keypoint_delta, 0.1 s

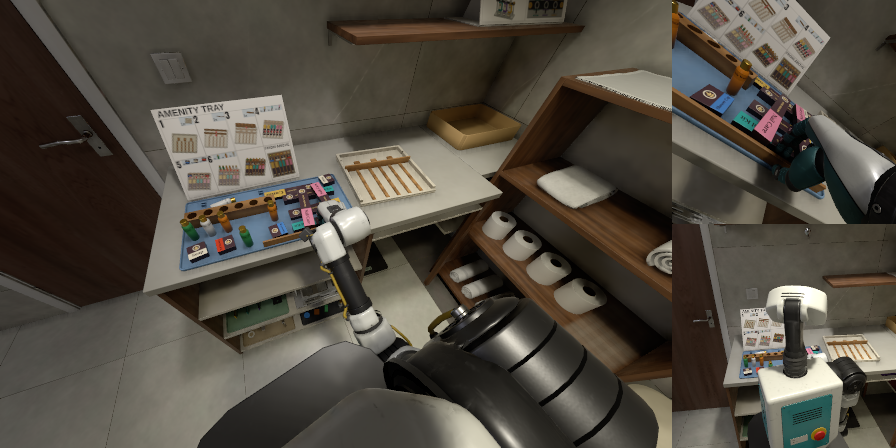R -22 542 463, -9 97 24, -33 -26 91, 17, tips 15 31 124, 23 63 125, 7 63 125, -10 41 66, -22 39 59. Base. Head -32 47. Camera 579, 2 76 65, 100 -2 0

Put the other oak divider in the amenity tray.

R500505500497499505500501497t500501500i500500500r500500500l500500499
